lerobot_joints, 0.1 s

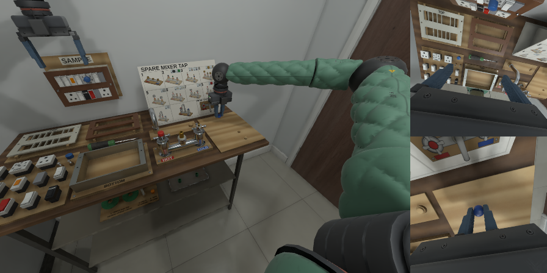R joints 109 60 -110 107 97 -83 44, 751 -375 891, 1 0 -100, 1 -100 0, 21. L joints 122 36 -104 86 -65 98 -132, 828 185 1176, 0 0 -100, 0 -100 0, 110. Torso joints 522. Base. Head -23 38. Camera 142 -36 1293, 72 -31 -62, -39 -92 0
{"right_j1.pos": 108.8, "right_j2.pos": 60.1, "right_j3.pos": -110.2, "right_j4.pos": 106.6, "right_j5.pos": 96.9, "right_j6.pos": -83.3, "right_j7.pos": 44.0, "right_grip.pos": 19, "left_j1.pos": 122.3, "left_j2.pos": 36.2, "left_j3.pos": -103.7, "left_j4.pos": 85.9, "left_j5.pos": -65.1, "left_j6.pos": 97.6, "left_j7.pos": -131.7, "left_grip.pos": 100, "t1.pos": 522.3, "forward.pos": 0.0, "left.pos": 0.0, "turn_left.pos": 0.0, "pan.pos": -23.0, "tilt.pos": 38.0}

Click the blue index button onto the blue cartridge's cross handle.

{"right_j1.pos": 111.2, "right_j2.pos": 59.5, "right_j3.pos": -109.9, "right_j4.pos": 111.5, "right_j5.pos": 98.6, "right_j6.pos": -84.5, "right_j7.pos": 49.2, "right_grip.pos": 0, "left_j1.pos": 122.2, "left_j2.pos": 36.2, "left_j3.pos": -103.7, "left_j4.pos": 85.9, "left_j5.pos": -65.1, "left_j6.pos": 97.5, "left_j7.pos": -131.7, "left_grip.pos": 100, "t1.pos": 522.7, "forward.pos": 0.1, "left.pos": -0.1, "turn_left.pos": 0.0, "pan.pos": -23.0, "tilt.pos": 38.0}
